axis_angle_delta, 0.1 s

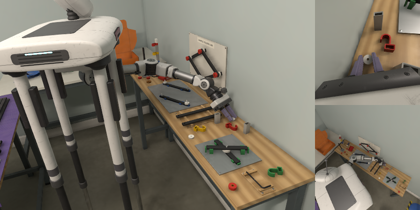R 83 -729 17, -57 -49 -66, -66 75 1, 26. Base. Camera -1047 -379 723, 88 3 -47, -2 -100 -9

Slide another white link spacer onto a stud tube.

position: 0.7 0.4 1.9; rotation: 0.00 0.00 1.00 1.0; gripper: 0.0
base: 0.0 0.0 0.0
